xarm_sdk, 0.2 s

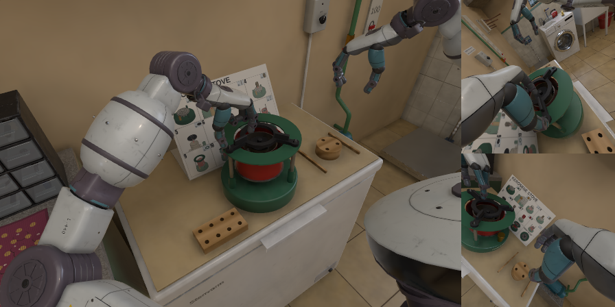R 629 -337 323, -1 0 -100, 94 34 -1, 56, tips 22 19 153, 34 96 155, 9 96 155. L 673 28 258, -1 -7 -100, -12 99 -6, 45, tips 21 -13 154, 21 -105 155, 8 -53 89. Camera 143 308 720, 68 -33 -66, -48 -88 -5
right.set_servo_cartesian([628.8, -337.2, 322.8, -179.7, -0.1, 110.1])
right.set_gripper_position(403)
right.move_thumb(21.5, 19.2, 153.2)
right.move_index(34.0, 96.0, 154.9)
right.move_middle(8.9, 95.9, 154.8)
left.set_servo_cartesian([672.6, 28.1, 258.2, -176.3, -1.1, -173.2])
left.set_gripper_position(323)
left.move_thumb(21.4, -13.2, 153.5)
left.move_index(21.5, -104.6, 154.8)
left.move_middle(8.5, -53.2, 89.4)

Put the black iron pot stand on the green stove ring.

right.set_servo_cartesian([628.5, -337.6, 322.9, -179.7, -0.1, 110.1])
right.set_gripper_position(404)
right.move_thumb(21.5, 18.7, 153.2)
right.move_index(34.0, 95.9, 154.9)
right.move_middle(8.9, 95.9, 154.7)
left.set_servo_cartesian([672.7, 28.2, 287.2, -176.3, -1.1, -170.7])
left.set_gripper_position(415)
left.move_thumb(21.4, -4.2, 153.5)
left.move_index(21.4, -114.6, 154.8)
left.move_middle(8.5, -54.0, 91.5)
